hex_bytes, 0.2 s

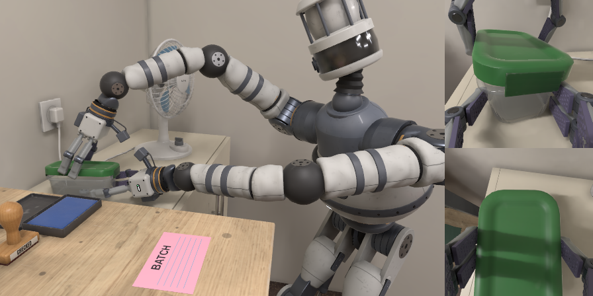R -359 313 806, -43 90 -12, -1 12 99, 97. L -284 360 798, -93 26 26, 28 1 96, 80. Camera 387, 1 29 96, 100 -4 0

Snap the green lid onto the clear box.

7F37DD8177BD7E47E44588008008008008008006AA
